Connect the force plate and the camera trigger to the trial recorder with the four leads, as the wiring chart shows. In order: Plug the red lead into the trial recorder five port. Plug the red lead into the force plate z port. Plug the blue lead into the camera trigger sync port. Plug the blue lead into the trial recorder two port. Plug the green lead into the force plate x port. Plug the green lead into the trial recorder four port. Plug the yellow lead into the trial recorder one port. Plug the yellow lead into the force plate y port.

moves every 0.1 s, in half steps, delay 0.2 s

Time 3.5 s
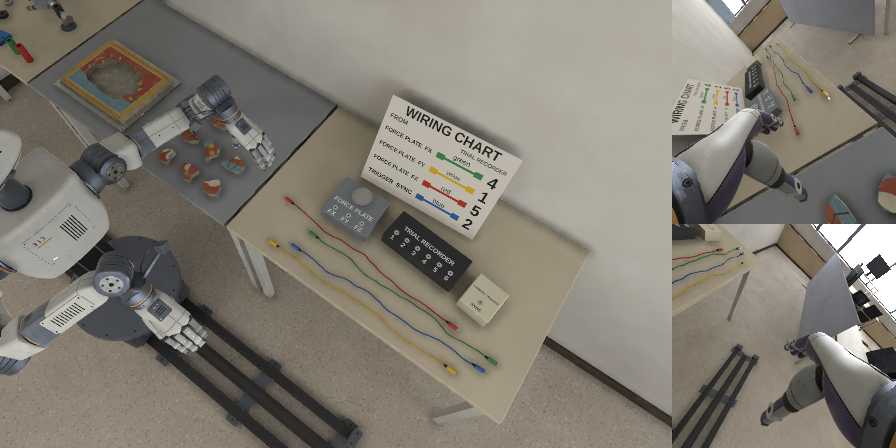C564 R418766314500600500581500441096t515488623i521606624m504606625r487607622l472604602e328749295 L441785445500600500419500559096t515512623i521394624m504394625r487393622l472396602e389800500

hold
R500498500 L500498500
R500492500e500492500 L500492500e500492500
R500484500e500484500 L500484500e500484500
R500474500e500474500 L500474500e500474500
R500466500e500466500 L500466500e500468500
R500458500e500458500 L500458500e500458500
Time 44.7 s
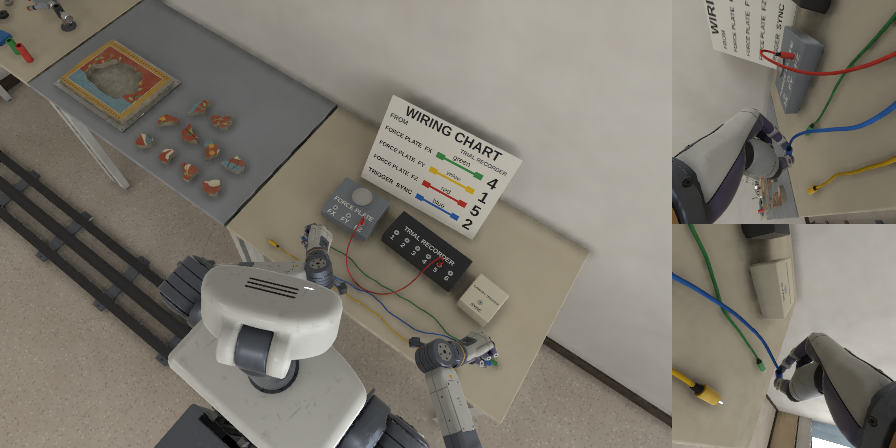C564 R607809303557574465559493580000t514536624i516558626m507544565r491540558l479540553e580767220 L488806388448576539447508415000t514465624i516443626m506456567r490460559l479460554e416781347

R515436525530502538500t501509497i501491497l500501499 L582432499474496453500t502492498m500499498r499499499l500499499
R515444527530504538500t501508497r499501499 L587442503474496453500r499499499l500499499
R516450530530504538500r500502499 L590452506472496452500e573506499
R519456533530502538500i501492497 L593464509472494452500e570504496
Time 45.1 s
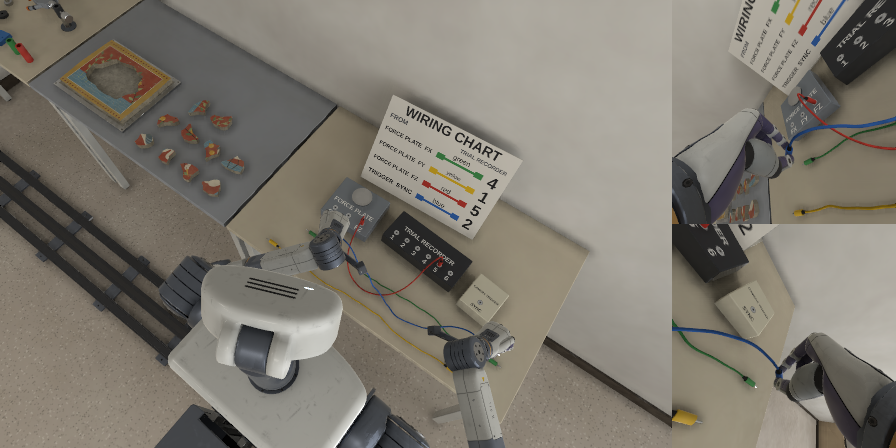C564 R609797309535592481562492578000t514536624i516558626m507545564r490541557l478541552e586759216 L504792387475594522453508412000t514465624i516443626m507456564r490459558l479459552e428783347

R523460536531502536500r500501500 L599472512474494453500e559496505
R524468538531502536500 L600482513474494453500t501490497i502510496r500499499e541486525
R525476543530504538500 L602490514474496453500t501488496i502512495m500500499e528484533
R526482545530504538500 L604498516474496453500t501486495i502513495r500499499e522484532
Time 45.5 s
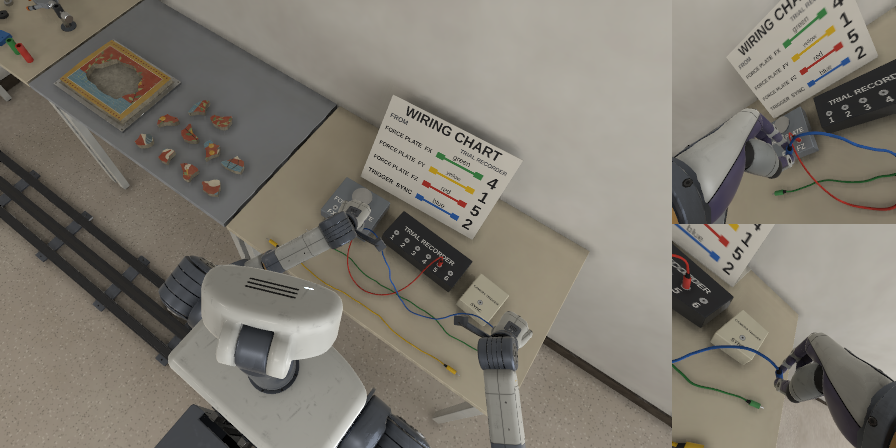C564 R613788317507600503566493575000t514536624i516558625m507545564r490543557l478542551e589754215 L527785388510600501459505409001t514465624i516443626m507455564r490458557l478459552e444783349

R529488550532502539500 L608506515473494450500t502485495i502514495e519486527
R530496553533502537500t502510497i502491497 L606522515474494453500t503483494i503516494e513490519
R532500555533504537500t502511497i502490497m500500499r500500499 L598546514476496455500t503483494i503517493e505494512
R530502555531504536500t502513496i502488496 L574566511481496465500e499502498
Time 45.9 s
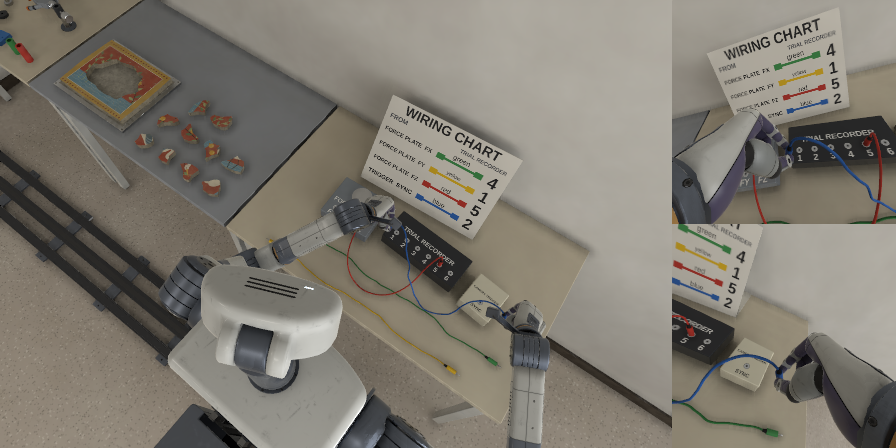C564 R617786328482595524569495572000t514536624i516558625m507545564r490543557l478542551e590756219 L549785390541590484463501407000t513464624i516443626m507455563r490457556l478459551e449780354

R530502553530502534500t502514496i502486495 L538576507
R526504547524502530500t502516495i502484494 L510574501498498493500
R520504537522502525500t502510497i501489496 L498560499
R514502525514502517500t502507498i501492498 L496540499t503488496i502511496r500499499l500499499
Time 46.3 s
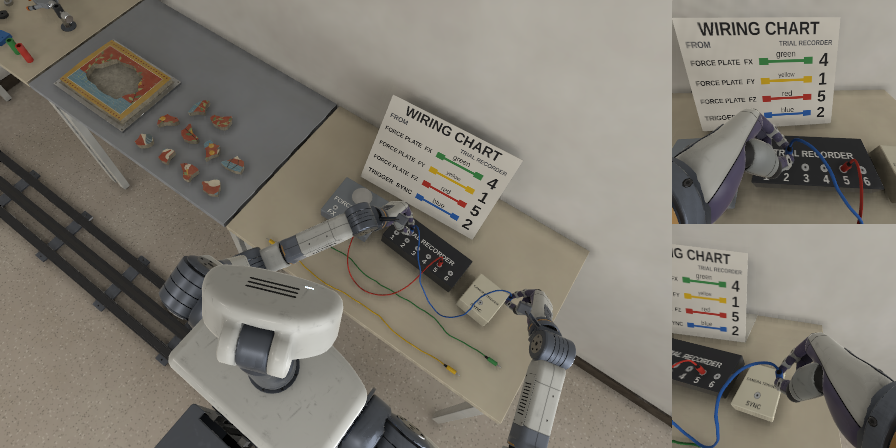C564 R622786338463584540571497571000t513537624i516558626m507545563r490543556l478542551e589760225 L560796391554581477464498407000t513464624i516444625m507455563r490457556l478459551e449781354

R507500512 L498518499t502492498i501507498
hold
Ri501491497m500500501 Ll500500501
Lr500500501
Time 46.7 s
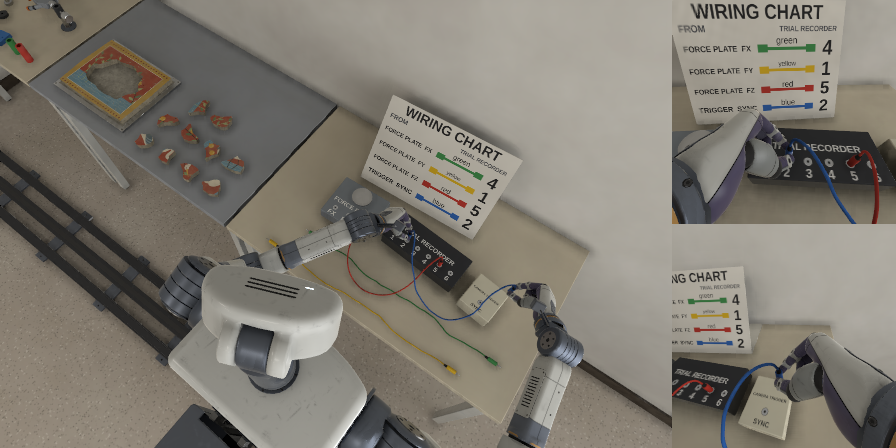C564 R624785342455576547572499570000t513537624i516558626m507545563r490543556l478542551e589762231 L560803391555581478465498406001t514465624i516443626m507455563r490457556l478458550e448782351

hold
R500500500502500501500
hold
hold
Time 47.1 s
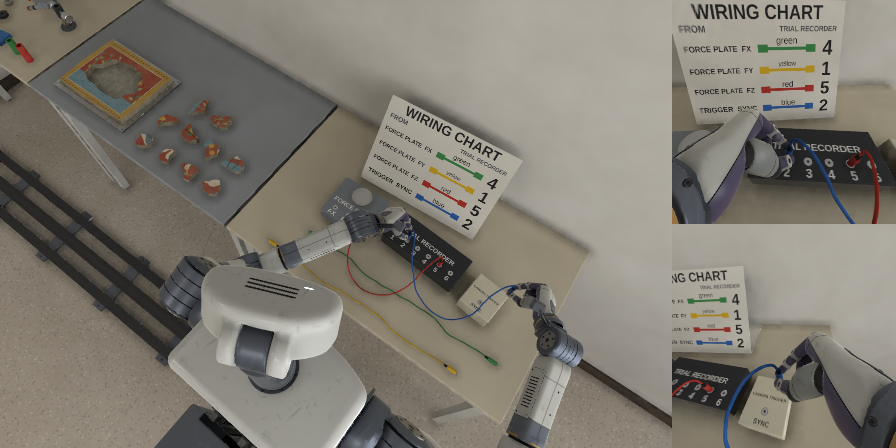C564 R624785342456576547572498570000t513536624i516558626m507545564r490543556l478542551e589762230 L560803391555581478465498406001t514465624i516443626m507455563r490457557l478458551e448782351

L499508502496500499500
L499512504494500498500t502488496i502512496m500500501l501501500
L497512503t502486495i502514495
Lt502484495i502515495m500499500r500500499
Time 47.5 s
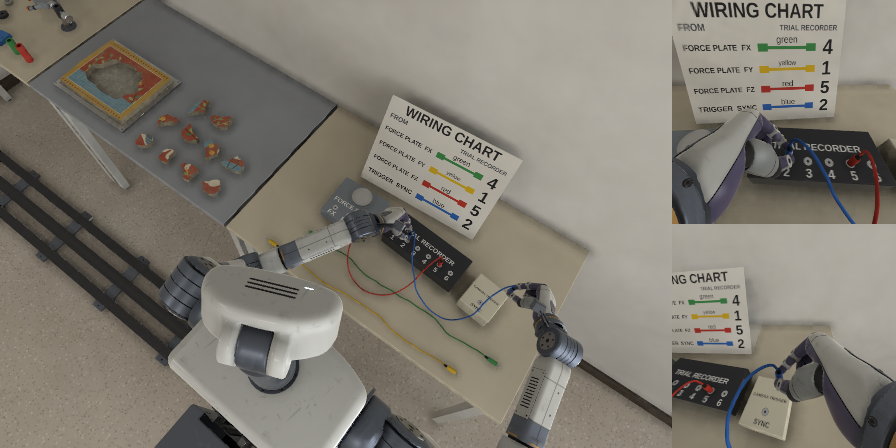C564 R624785342455576548572498570000t513536624i516558626m507545564r490543556l478542551e589763230 L560804391555580477465497406001t514465624i516443626m507455563r490457557l478458551e448782351

Lt502485495m500500499
Li503515494l500499499
hold
hold
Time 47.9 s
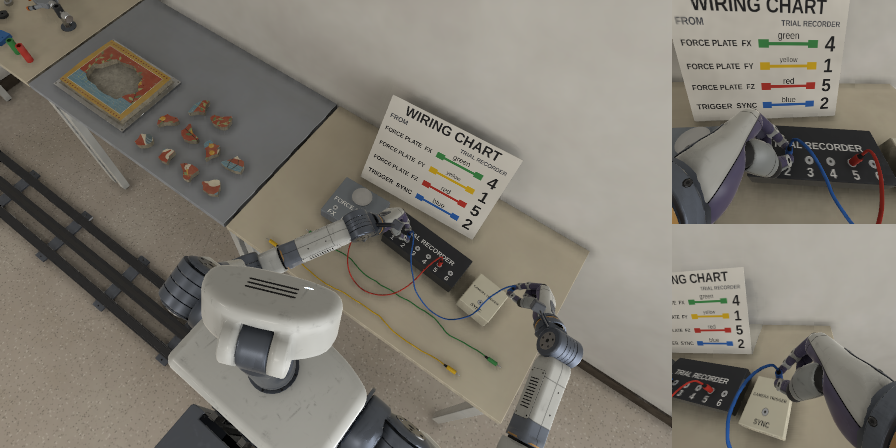C564 R624786342455576548572498570000t513536624i516558626m507545564r490543556l478542551e589763230 L559805392555580476465496406000t513464624i516443626m507455563r490457556l478459551e447782351

hold
hold
hold
L500502500
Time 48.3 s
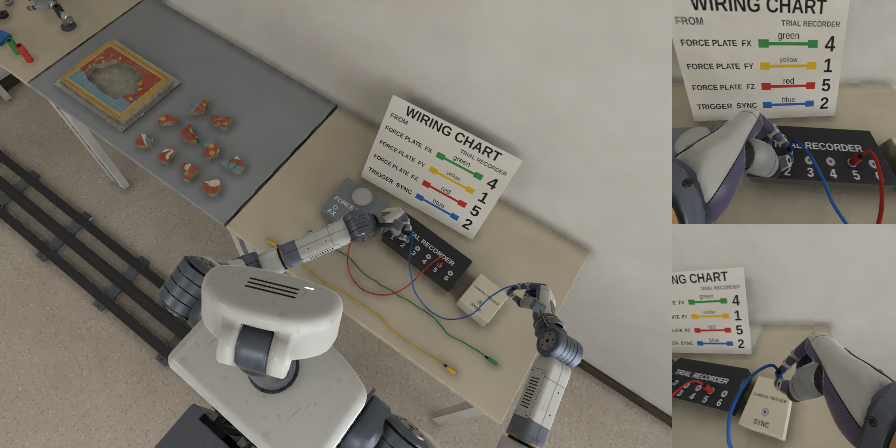C564 R624786342455576548572498570000t513536624i516558626m507545564r490543556l478542551e589763230 L559805392555580476465496407000t513464624i517443626m507455563r490457556l478458551e447782351

L500506500
L500510500
L500510500t504485495
L500508500
Rt503509497i501492497 L500506500
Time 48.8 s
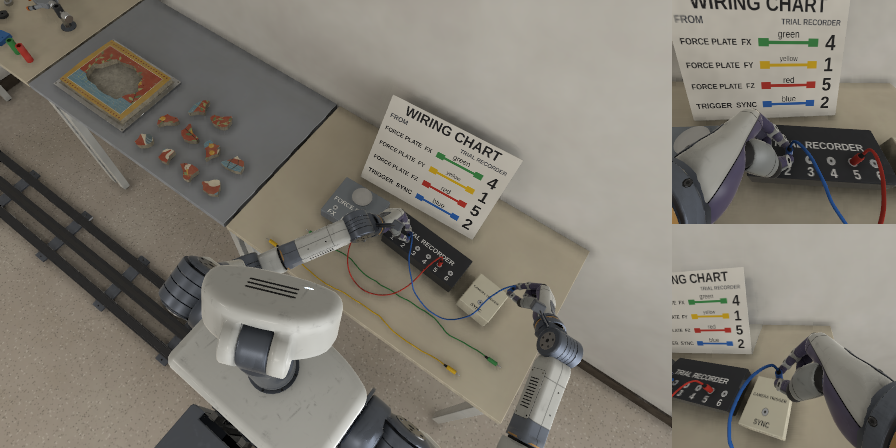C564 R624786342455576548572498570000t513536624i516558626m507545564r490543556l478542551e589763230 L559806392555580476465496407000t513464624i517443626m507455563r490457556l478458551e447782351

hold
hold
Lt504482493i502517493
Lt504477491i503522491
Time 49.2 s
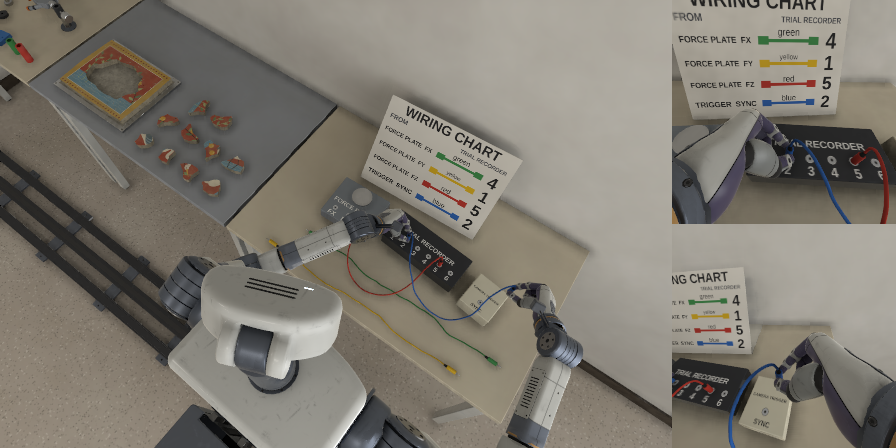C564 R624785342455576548572498570000t514536624i516558626m507545564r490543556l478542551e589763230 L559807392555580476465496407000t514464624i517443626m507455563r490457556l478458551e447782350

L500504500t505474489i504525488
L499506502t505472488i505527487
L500512500t505469486i506530485
L500516500i506529485
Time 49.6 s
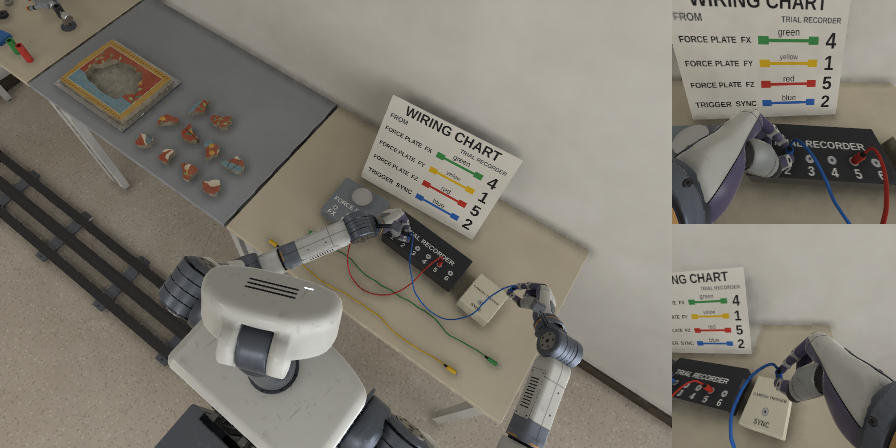C564 R624785342455576548572498570000t514536624i516558626m507545564r490543556l478542551e589763230 L559807392555580476465497406000t514464624i516444626m507455563r490457556l478458551e447782350

L502518499
L502520499
L502524499
L502528499
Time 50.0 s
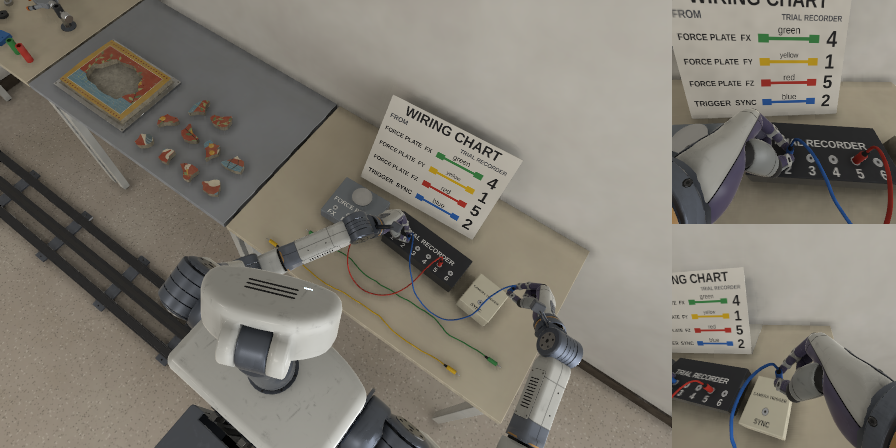C564 R624785342456576548572498570000t514536624i516558626m507545564r490543556l478542551e589763230 L559808392556580476465497406000t514463624i516444625m507455563r490457556l478458551e447782350

L502524499
hold
hold
R489506501498502499500t501508498 L500510500500500500500t503476490i504522490
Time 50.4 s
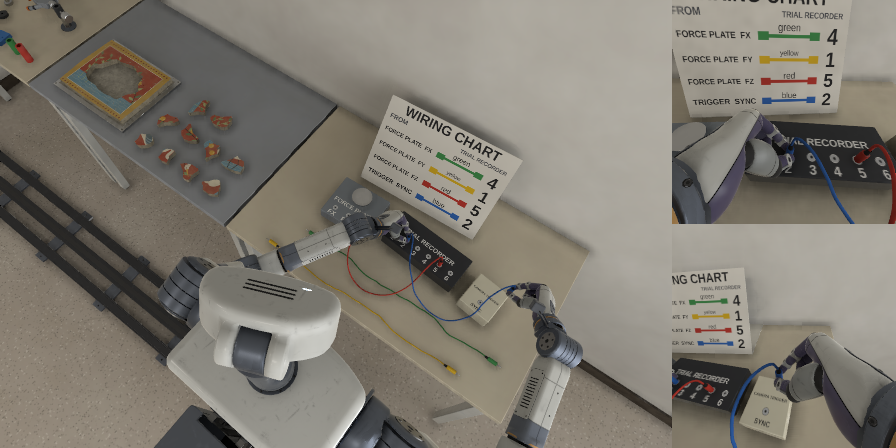C564 R623785342456576548572498570000t514536624i516558626m507545564r490543556l478542551e589763230 L559810392556579476465497406000t515463624i516444625m507455563r490457556l478458551e447783350

R473508500498506499500 L500502500t501492497i501508497
R456512502499510502500 L500500500t500501500i500499500
R448516501499510502500 L496496501t500503500i499497500
R451532498500510500500 L484478506t500505500i499495500
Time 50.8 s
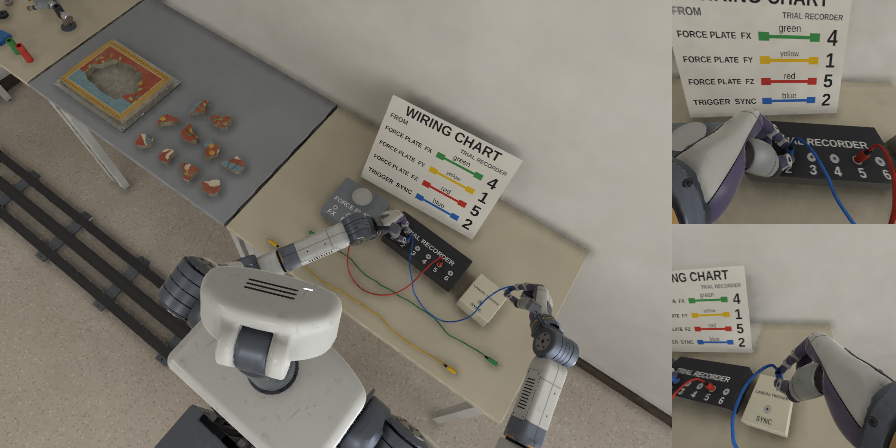C564 R620786342457576548573498568000t514536624i516558625m507545564r490543556l478542551e586764228 L559809392556579476465497406000t514464624i516444626m507455563r490457556l478458551e447783349

R463546497 L474456511t501507500i499492500m500501505r500502504l500502503
R479552500502504501500 L481430509502500501500t500505500i499494500m500501504r500501503l500501503e486488525
R491548502 L495414503503500503500m500501508r500502507l501502506
R498542499 L512418495505500504500r500500504l501501503
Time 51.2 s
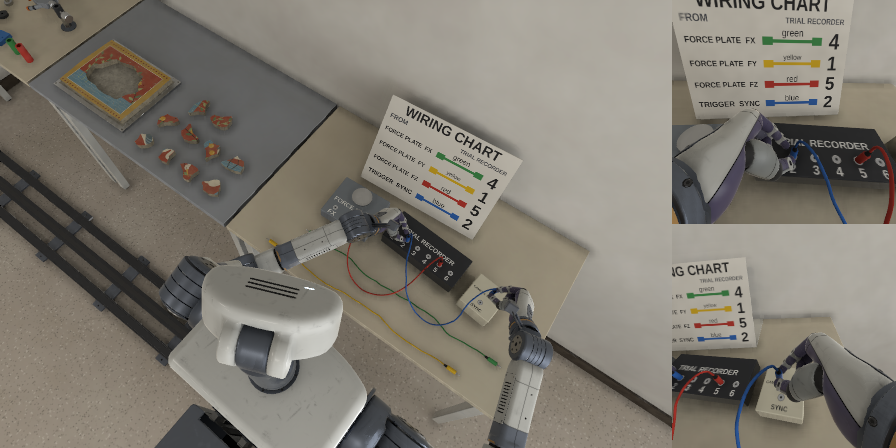C564 R612792342460576551577499564000t514536624i516558625m507545564r490543556l478542551e582768225 L556805393556579477465497406007t514469624i515439626m507456564r490457557l478458551e444783351

R501536498 L522434488503502503500m500499504r500500504l501502503
R501528498 L525452486503502503500m499500502r500500502l501501503
R500522500 L519464491m499500502r500500502
R499512502 L512480495502500501500r500500502l500500502
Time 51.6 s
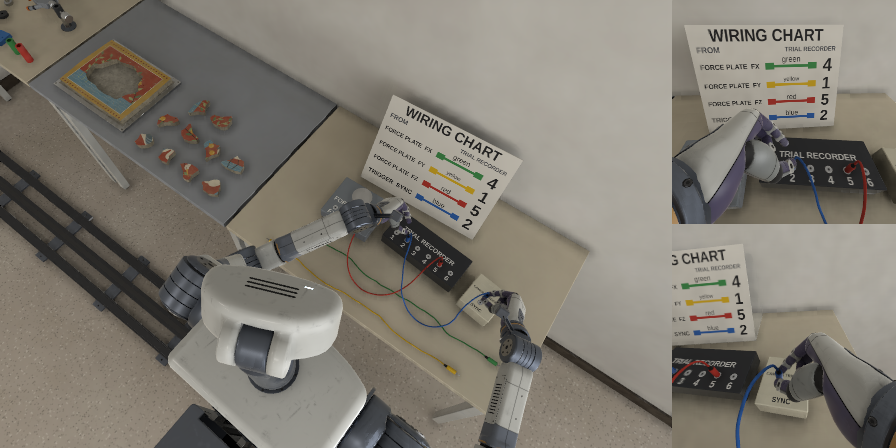C564 R611800342460576551578498563000t514536624i516558625m507545564r490543556l478542551e579770225 L557790392555581479465499406011t514472624i515435626m507457571r490459563l479461556e447780355

Lt501499500m500500502r500501502
R500500500
hold
hold
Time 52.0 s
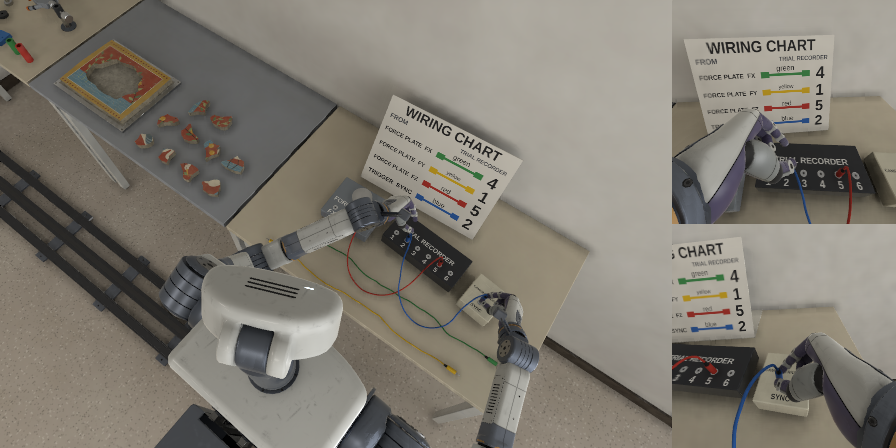C564 R611803342460576551577498563000t514536624i516558625m507545564r490543556l478542551e578771226 L560786391554582480464500407010t515471624i515435626m506457574r490460566l479461559e451779356

R502506501490500499500t503513496i502488496r500500501
R504512499480500498500t503515495i503486495
R504510501484500499500m500500499r500501500
R500504500i502486495
R500500500498500499500
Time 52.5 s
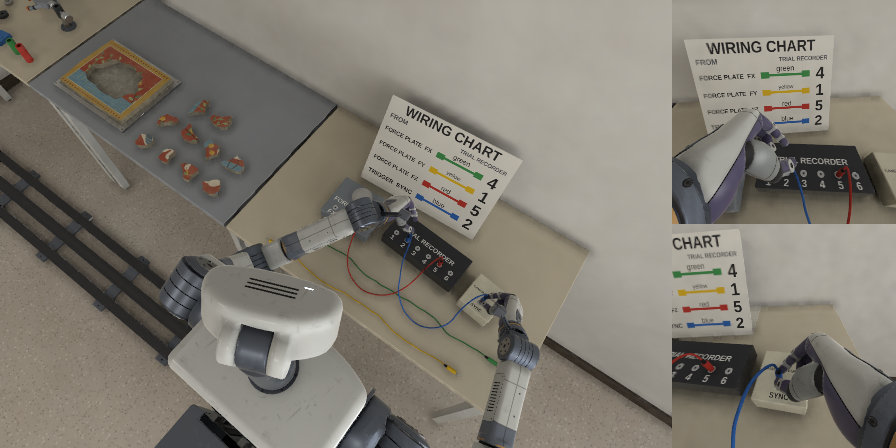C564 R611804342460579547578502563000t514537624i516558625m507545564r490543557l478542551e579770227 L560786391554582480464500407010t515471624i515435626m506457574r490460566l479461559e451779356

hold
hold
hold
hold
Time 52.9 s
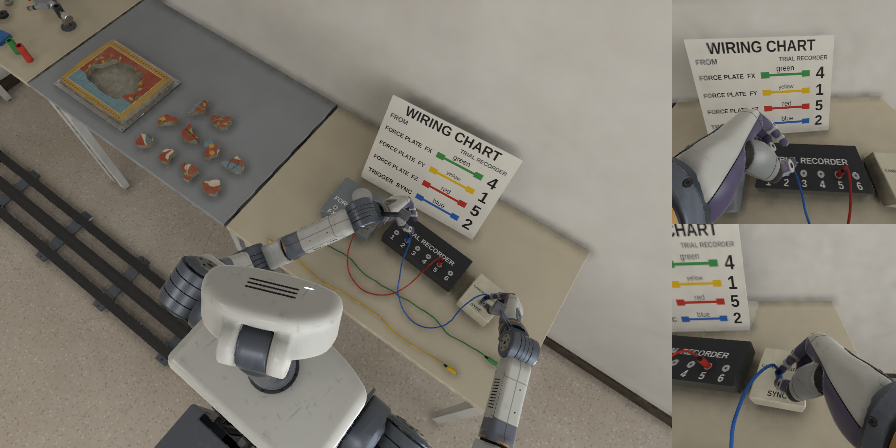C564 R612805342460581544578504563000t514537624i516558625m507545563r490543556l478542551e580770228 L560786391554582480464500407010t515471624i515435626m506457574r490460566l479461559e451779356

R498500501
R496502501
R496506501
R498510501
R500512500
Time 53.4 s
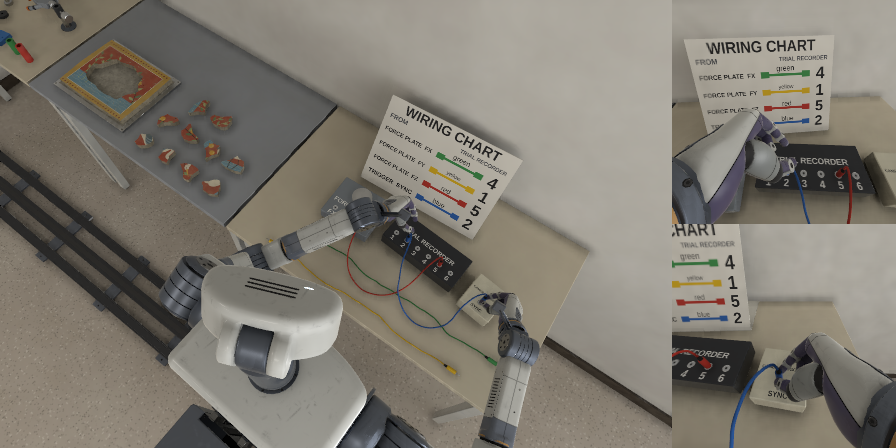C564 R611805342460581544578504563000t514537624i516558625m507545563r490543556l478542551e579770228 L560786391554582480464500407010t515471624i515435626m506457574r490460566l479461559e451779356

R500510500
hold
R500504500t503516494i503484494
Rt503519493i503481492
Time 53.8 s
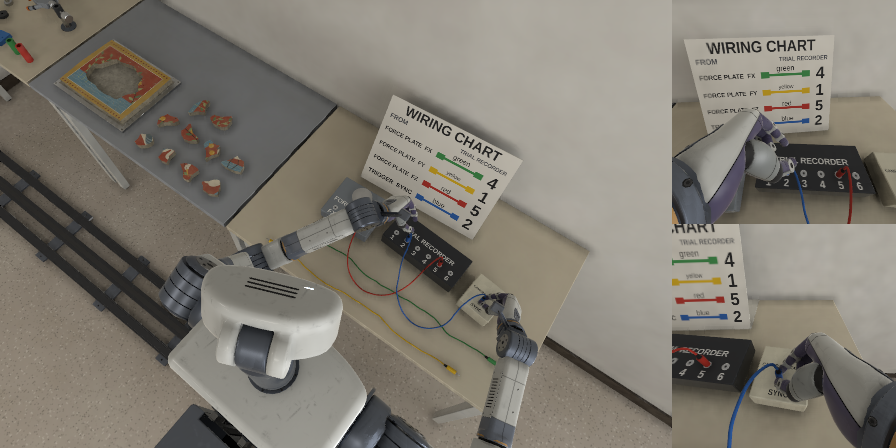C564 R611807342460580544578504563000t514537624i516558625m507545563r490543556l478542551e579771229 L560786391554582480464500407010t515471624i515435626m506457574r490460566l479461559e451779356

Rt504522492i504478491
Rt504524490i505476489
R500502500501500502500t505528487i506472486
R501504498505500506500t505530486i506471485
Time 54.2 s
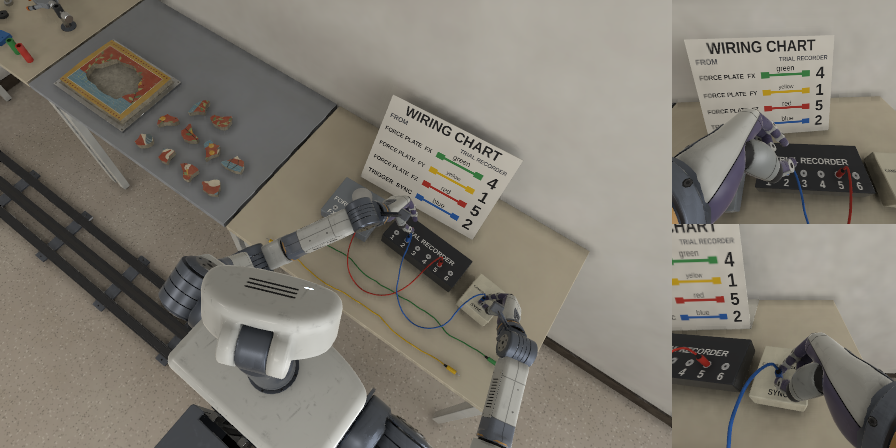C564 R611807342460580544578504563000t514537624i516557625m507545563r490543556l478542551e579771229 L560786391554582480464500407010t515471624i515435626m506457574r490460566l479461559e451779356

R503504497508500507500
R503506497507500506500t504526488i505473487r500500499
R501508498t505529486i506471485
R500512500
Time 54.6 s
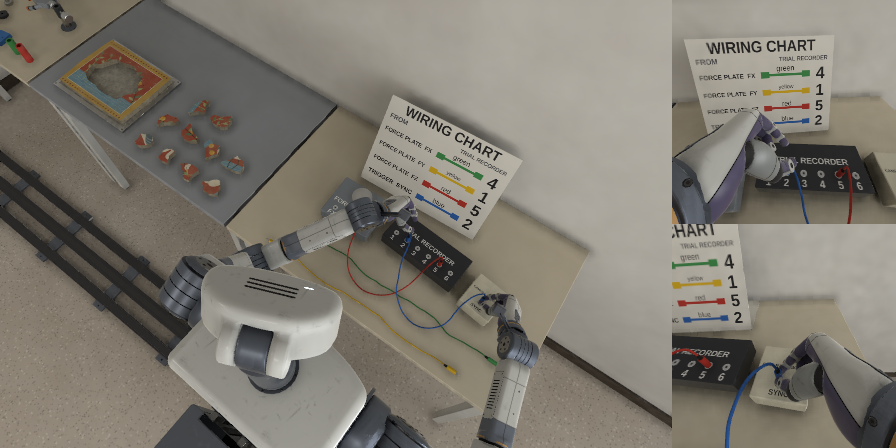C564 R611807342458578546577504563000t514538624i516557625m507545563r490543556l478542551e579771228 L560786391554582480464500407010t515471624i515435626m506457574r490460566l479461559e451779356

R500516500500500500500
R499518502
R498520501
R498522501
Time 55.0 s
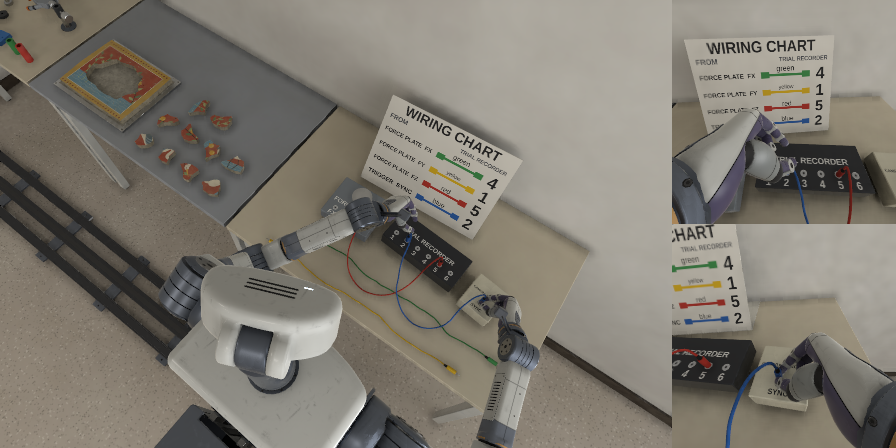C564 R611808342457577548577504563000t514538624i516557625m507545563r490543556l478542551e578771228 L560786391554582480464500407010t515471624i515435626m506457574r490460566l479461559e451779356

R498526501
hold
R495522503
hold
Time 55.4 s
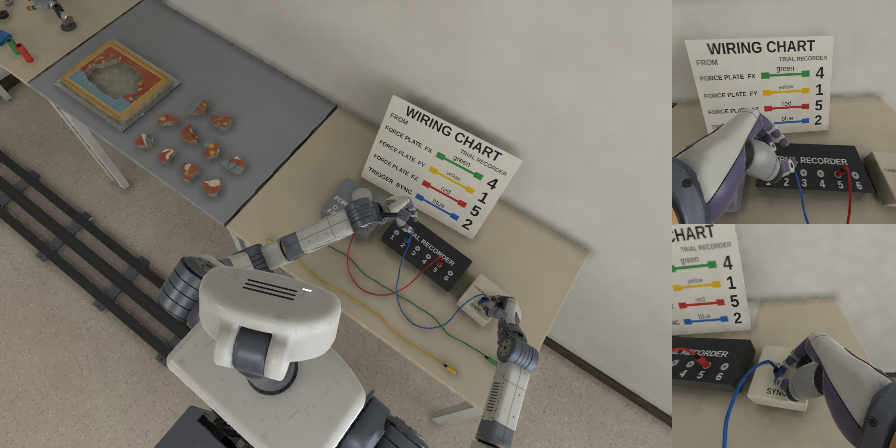C564 R612810342457576548577503563000t516538624i516556625m507545563r490543556l478542551e578771228 L560785391554582480464500407010t515471624i515435626m506457574r490460566l479461559e451779356

hold
R498508501500500500500t501515494i503485494 L484502504505502512500i500501500
R500502500t500499500i500499500 L465504506512502522500
R502500501t500498500i500502500 L448504508518504530500
R503494497t500497500i499504500 L440506505519504533500
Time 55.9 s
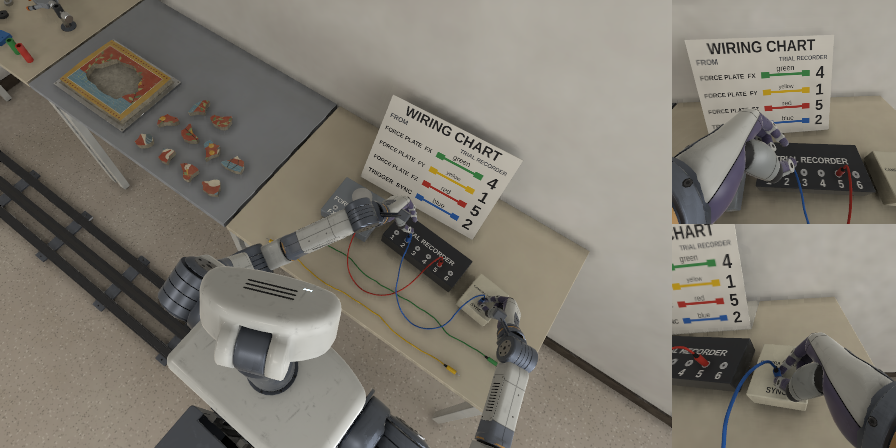C564 R612810341457576549577503563000t516537624i517557625m507545563r490543556l478542551e578771228 L558786391550585481464501407010t515471624i515435626m506457574r490460566l479461559e450778357

R513474485t500494500i499507500m500500502r500499502l500499501 L436504504521504535500
R524452469497500495500t500493500i499507500m500497504r500500504l500499504 L436504504520506537500e476482531
R524440455484498483500t499495500i499504500m500499507r500499504l500499503 L438506505520506537500e476480531
R515440450472496469500m500500504r500497504l501499505 L438508507520504537500
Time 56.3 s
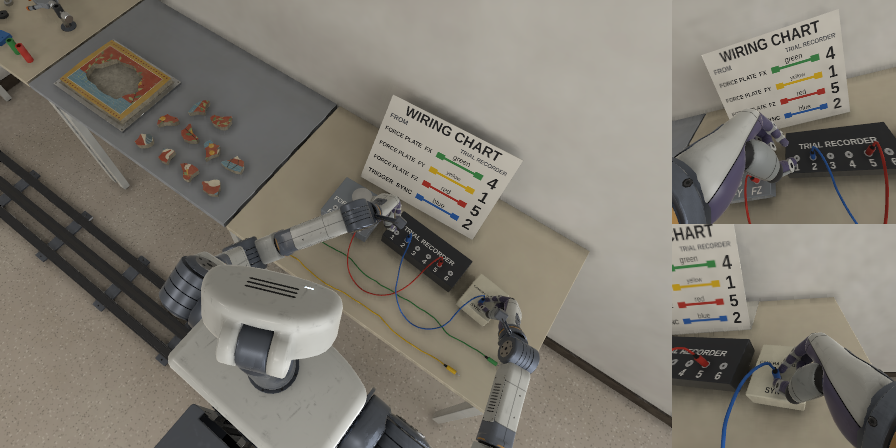C564 R613808340457576548577503563004t516533624i516561625m507545563r490543556l478541551e579770227 L547787393533594491461505408010t515471624i515435626m506457574r490460566l479461559e446777361

R506448452464494460500m500500503r500497504l500500503 L436510506520504537500
R498460458462494458500m499500502r500499504l500500503 L438512505520506537500
R495470461462494458500r500501503l500500502 L440516505520506537500
R494476465461494457500m500500502r500500502 L440518505520504537500
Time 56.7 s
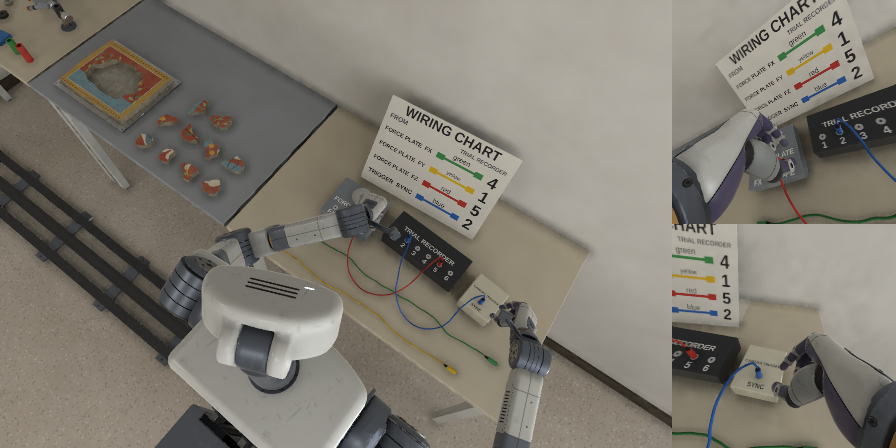C564 R617797329475591532576499565011t515528624i515565625m507543569r490540563l478540557e585761219 L532789395505600506456508410010t515471624i515435626m506457574r490460566l479461559e440773367

R491486466460494459500m500500502r500500502 L440522505520504537500
R491496466460494459500m500500502l501499501 L441524503521504535500
R493506469462494458500m500500502 L443528504521506535500
R492514471462494458500 L443530504520506537500
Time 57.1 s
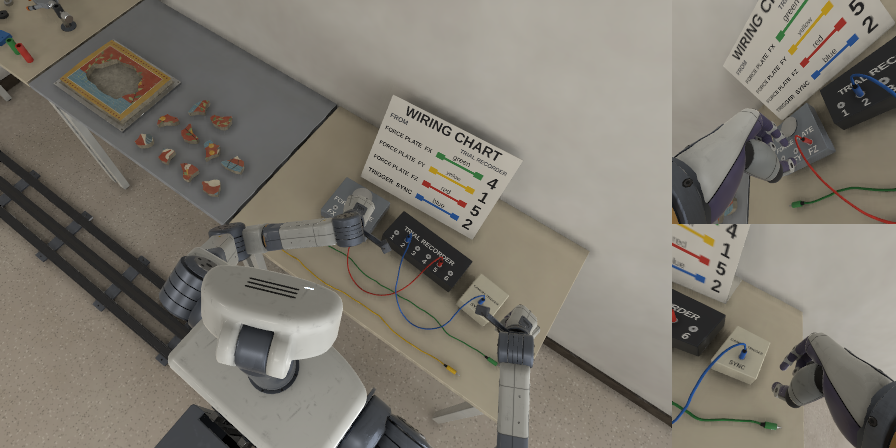C564 R616793321502600506573495569011t515528624i515565625m506543572r490540565l478540559e589758220 L519792396481596520451509413010t515471624i515435626m506457574r490460566l479461559e435771369

R491524472461494457500m500501502 L442534506522504538500e478490510
R493532473461494457500 L444538504520504537500e479492508
R493540473462494458500 L446540505521504535500e480494504
R493544473462496458500 L444542504521504535500
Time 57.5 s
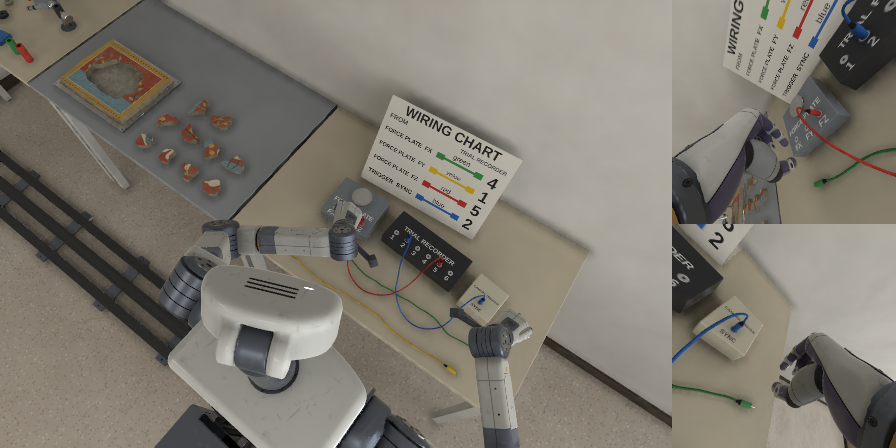C564 R616796314531593481568493573011t515528624i515565625m507543574r490540566l479539559e588760223 L506798398459584535446509416010t515471624i515435626m506457574r490460566l479461559e430770370

R491550472462496460500 L443546504521504535500
R493554473462494460500 L444550504519506535500
R494564477468494466500 L460554503513504527500
R497568482476496474500e483520516 L477552501508502515500
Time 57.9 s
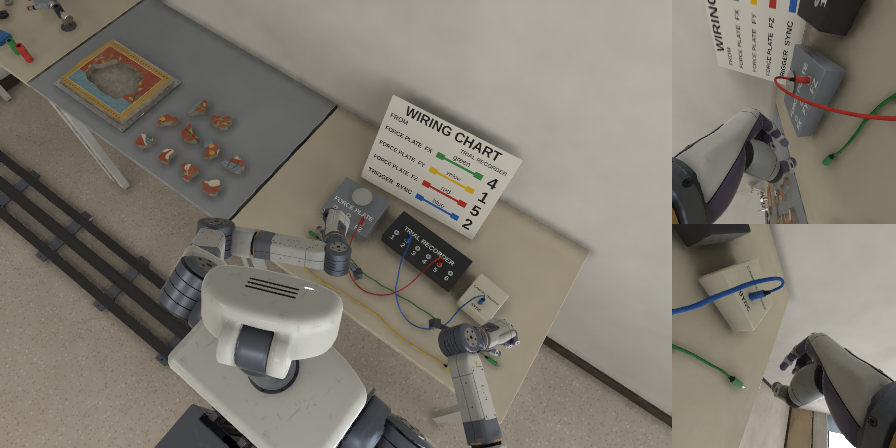C564 R616803309553576463564493577011t515528624i515565625m506543574r490540566l479539559e586763226 L496805399444569546442507419010t515471624i515435626m506457574r490460566l479461559e427769370

R498548491487498486500 L492534500505500506500
L498516499
L500504500500500500500
L500500500
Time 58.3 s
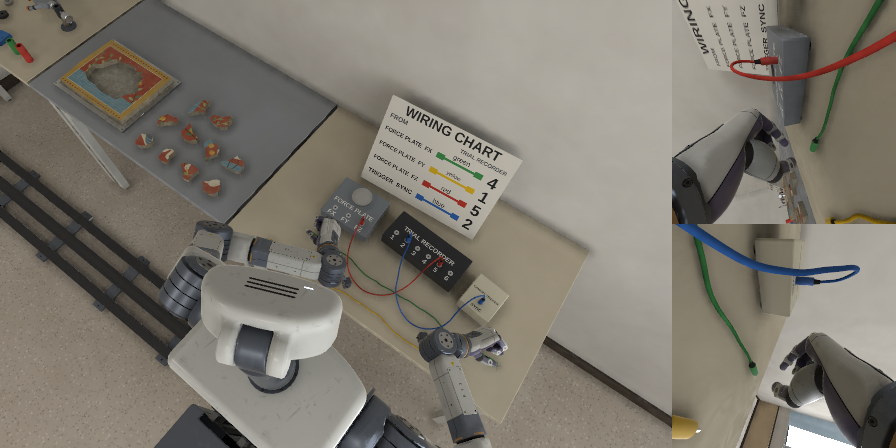C564 R616814305567557453560495579011t515528624i515565625m506543574r490540566l479539559e583767229 L490814400436557552440505420010t515471624i515435626m506457574r490460566l479461559e426771368

hold
R501508498 L500508500
R501524498500502500500 L500524500
R500538500 L500538500
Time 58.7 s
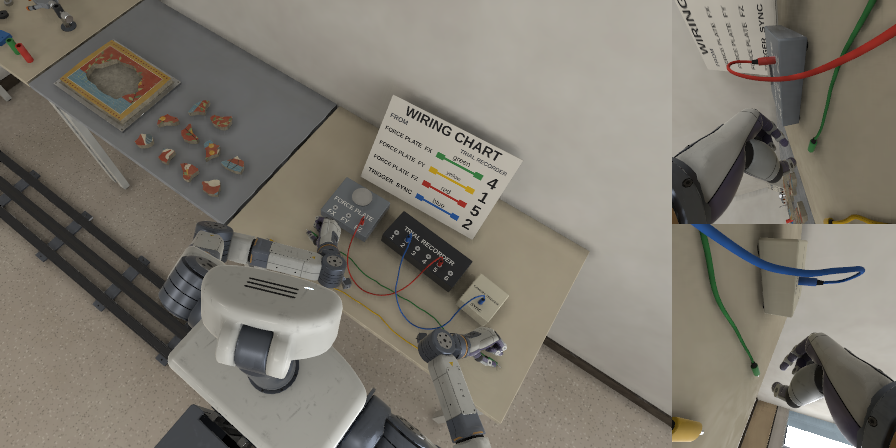C564 R615814305567557453560495580011t515528624i515565625m506543574r490540566l479539559e583767228 L490814400436557552440505420010t515471624i515435626m506457574r490460566l479461559e426771368

R499542502 L502540501
R499538502 L502538501
R500530500 L500532500
R500522500 L498524499e502502501
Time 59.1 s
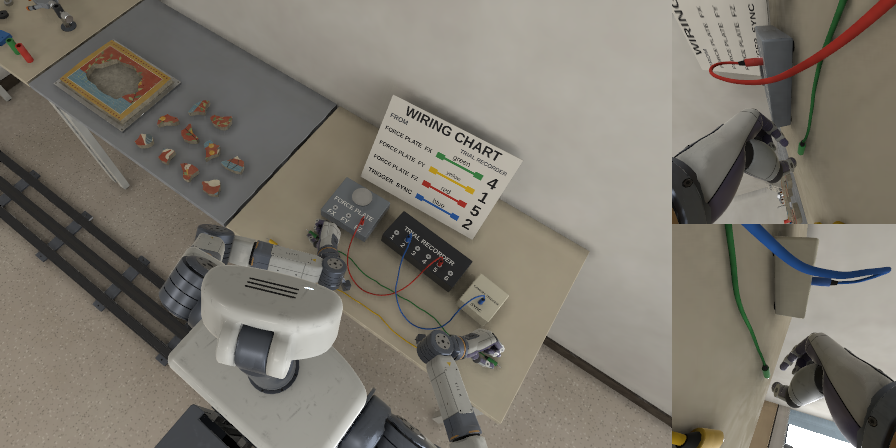C564 R615821305567557452561495579011t515528624i515565625m506543574r490540566l479539559e580770230 L490821400436557551440505420010t515471624i515435626m506457574r490460566l479461559e427773366

R500516500 L500514500
L499508502
R500504500
Rt502500500
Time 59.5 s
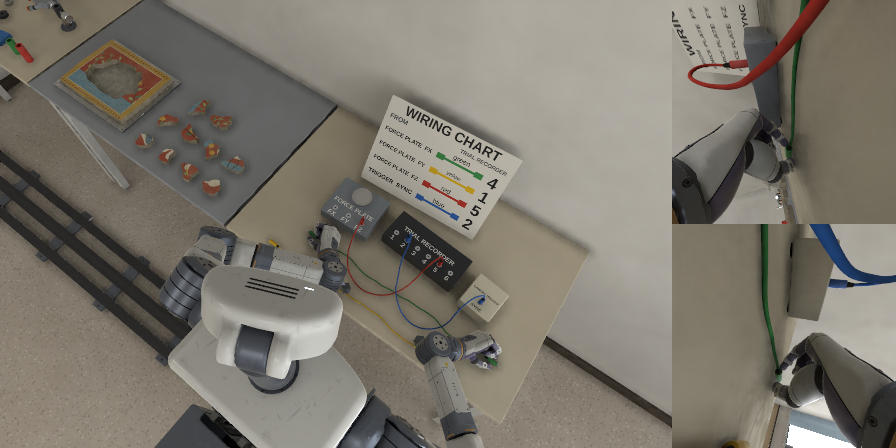C564 R616825305567557452561495579011t514529624i515565625m506543574r490540566l479539559e579771230 L490825400436557552440505420010t514471624i515435626m506457574r490460566l479461559e428773366

Rt502504500i501496500 Lt503496501i501506500
hold
Ri500496500 Lt503495500i501507500
Rt502504500i500495500 Lt502493499i501508499
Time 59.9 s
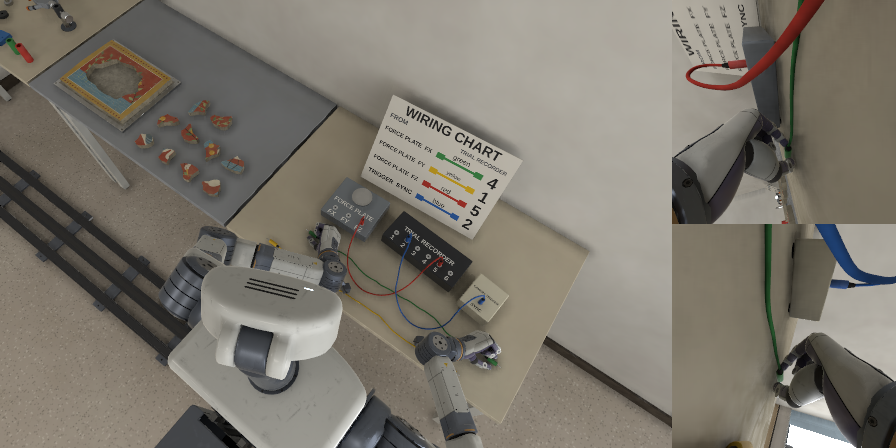C564 R615825305567557452561495579009t513529624i516563625m506543574r490540566l479539559e579771231 L490825400436557552440505420008t513470625i515437626m506457574r490460566l479461559e428773366

Rt502504500 L500504500t502492499i501508499
Rt502504500i501495500 Li501509499
Rt502504500i501494500 Lt502497499i501507498
Rt502505500i501493500 Lt502491497i502513495m500500498r500500498l500499499
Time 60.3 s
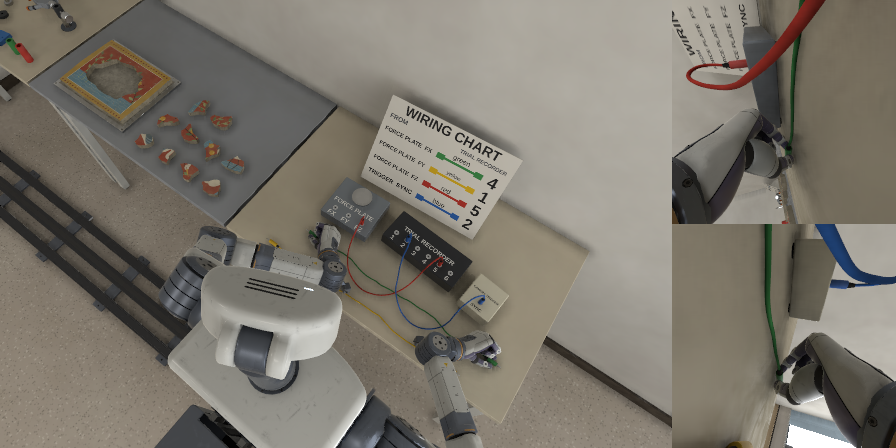C564 R615825305567557452561495579004t513533624i516560626m506544574r490540566l479539559e579771230 L490825400436557552440506420001t513465625i515441627m506457574r490460566l479461559e428773366

Rt502502499i501495498 Lt503485494i503519492m500500497r500500497l501500497
Rt502509497i502490496m500500498r500500498l500500499 Lt503483494i504520492m500500497
Rt503515495i503484493m500500497r500500497l500500497 Lt503483494i504520492m500500497r500500497l501499497
Rt503518494i503482493m500500497 Lm500500497r500500497l501500497
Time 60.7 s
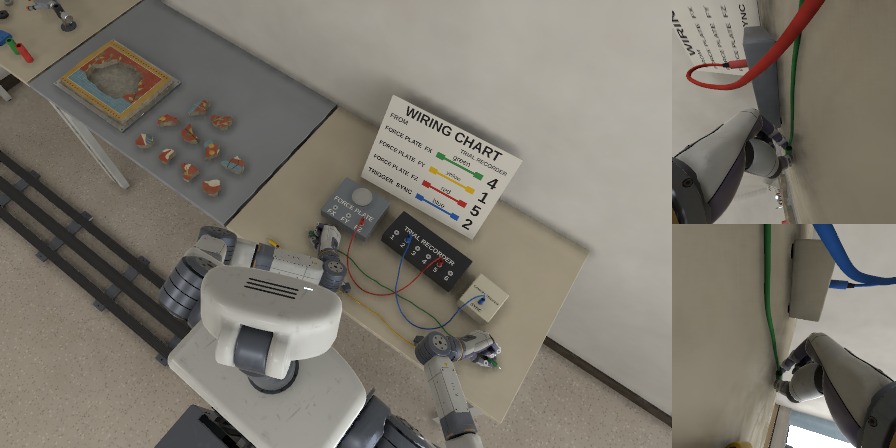C564 R616825305567557452561494579001t514534624i516557626m506544574r490540566l479539559e579771230 L490825400436557552440506420000t514463624i516442626m506457572r490460564l479461557e428773366

R500502500i503482493m500500497r500500497l501500497 L501506496m500500497r500500497l500500498
R500494500m500500497r500500497 L501498496m500500497r500500497l500500498
R500480500m500500497l501501498 L501484496
R497456510503498505500t502514495i503485494m500500497r500500497l500501498 L502460501492500491500t504484495i500520492m500500497r500499497l500499498
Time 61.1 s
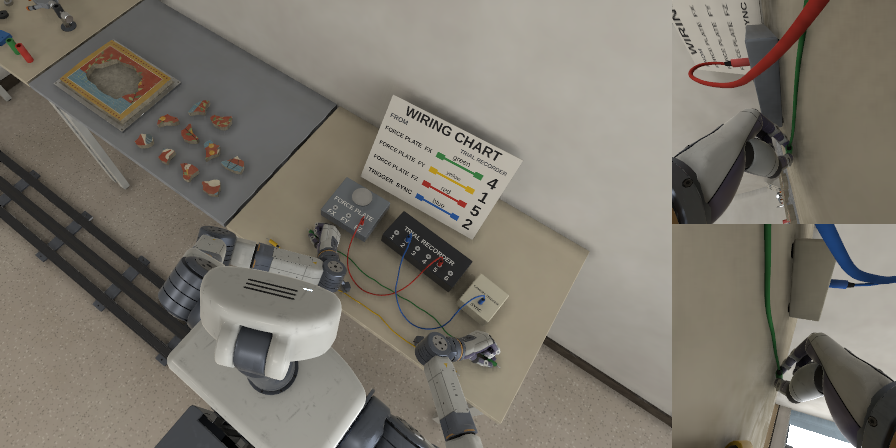C564 R615825305567557452561495579000t514536624i516556626m507544570r490540562l479539556e579771230 L490824400436557552440506420000t513463624i520443626m506457568r491460560l479461554e427773366

R487436521508496515500t502509497i502490496m500500497l500500498 L502434509486498477500t505487495i499517493m500500497l500499498
R477422535515494527500t501507498i501492497m500500497r500500497l500500498e526474497 L502422513480496463500t506491498i498512496m500500497
R469416547518492539500m500500497r499501498l500501498 L502424515476494455500t506492498i498510497m500499498r499499499l500499499
R467416555520490544500t501509497i501491497 L502430515474494455500i499510496
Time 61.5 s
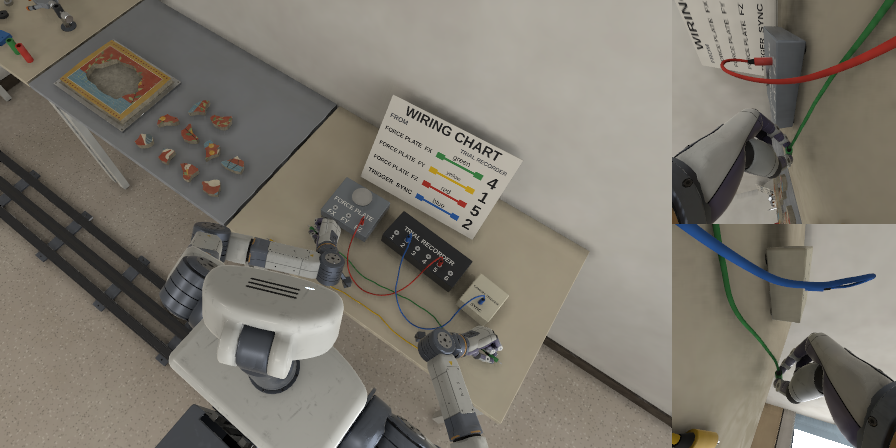C564 R614816307563563456560496580000t514535624i517556626m507544567r491540559l479540553e581769229 L491816400442566548441507419000t512464624i519444626m506457565r491459557l479460552e424771368

R467422557522490546500t501508498i501492498m500501498 L502434515472494454500i500509497r499498499e447464518
R466426559522490546500t501509497i501491497r500501499l500501499 L504436516472494452500t501490497
R465434561522490546500t501508498i501492497 L503440518472494452500
R464444565522488546500r500502499 L504444520472494452500
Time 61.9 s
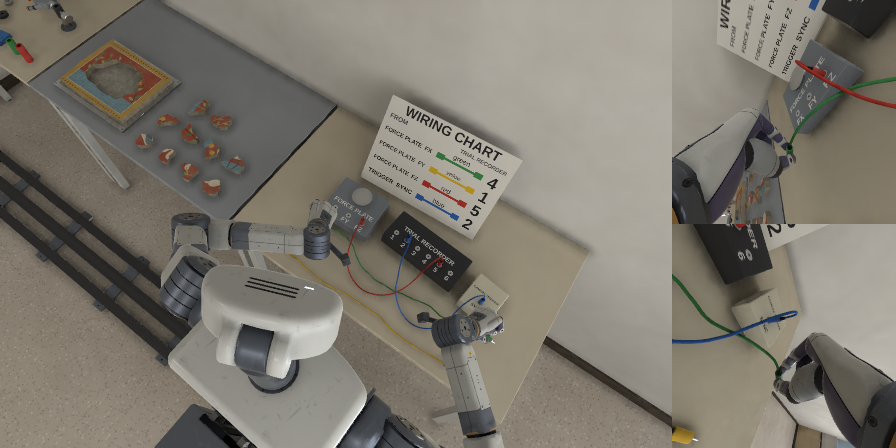C564 R606799320541587472554502584001t514535624i516557626m507545564r490541557l479541552e587764232 L492801403468590529448509415001t517465625i516443626m506456563r490458556l478459551e411762372

R466452567522490544500 L504448522472494452500
R467460569522490546500 L508452523472494452500
R468468574522490546500 L509458526472494452500
R467476578522490546500 L514464531472494452500t500491497e457466498
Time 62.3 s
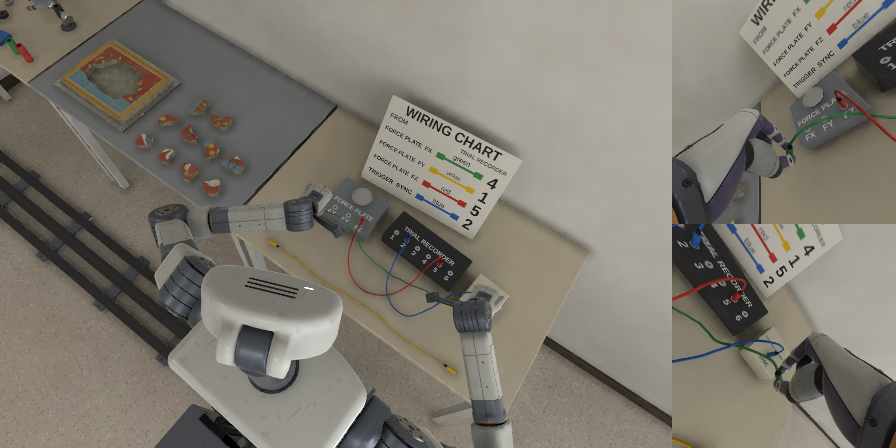C564 R598790334514598488547505588001t514534624i516556625m507545563r490543556l478542551e588765239 L495791406499599510454509411001t516465625i516443626m506456563r490457556l478459551e401756372

R465482582522490544500 L516474536472494452500
R467490584524490545500 L521484542472494452500t500489497i502511496
R467496584524490545500 L524496547474494453500t500488496i502513495
R466502586524490547500t501510497i502490497 L526522547476496455500t501486495i503515494
